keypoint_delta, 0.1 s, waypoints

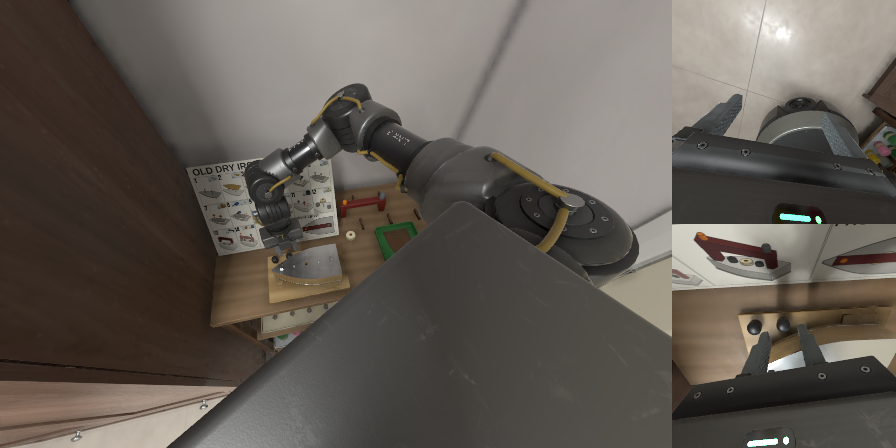R -155 662 366, 0 100 0, 93 0 37, 38. L -277 1040 -445, 0 100 0, -32 0 95, 110. Base. Head -40 55. Camera 1527, 0 82 57, 100 0 0

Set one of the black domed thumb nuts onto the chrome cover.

R499524499500501502502501499 L500500500 B500500500 E501500
